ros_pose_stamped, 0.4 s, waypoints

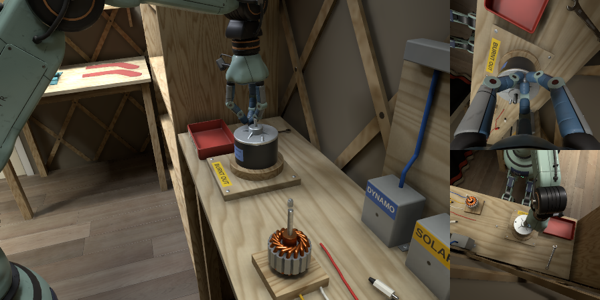R 520 192 128, 0 -4 -100, 100 -9 0, 5, tips 0 -11 146, 9 5 146, -10 5 146. Base. Camera 286 -496 442, 21 85 -48, 96 -27 -6
pose: {position: {x: 0.5195, y: 0.1919, z: 0.1282}, orientation: {x: 0.739, y: 0.674, z: -0.013, w: 0.015}}
gripper: {position: 0.0049}
thumb: {thumb_x: 0.0000, thumb_y: -0.0105, thumb_z: 0.1463}
index: {index_x: 0.0085, index_y: 0.0055, index_z: 0.1463}
middle: {middle_x: -0.0095, middle_y: 0.0048, middle_z: 0.1463}
base: {forward: 0.0000, left: 0.0000, turn_left: 0.000}

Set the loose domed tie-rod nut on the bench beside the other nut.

pose: {position: {x: 0.5195, y: 0.1919, z: 0.1293}, orientation: {x: 0.373, y: 0.928, z: -0.022, w: 0.008}}
gripper: {position: 0.0000}
thumb: {thumb_x: 0.0000, thumb_y: -0.0006, thumb_z: 0.1414}
index: {index_x: -0.0040, index_y: -0.0023, index_z: 0.1385}
middle: {middle_x: 0.0043, middle_y: -0.0020, middle_z: 0.1383}
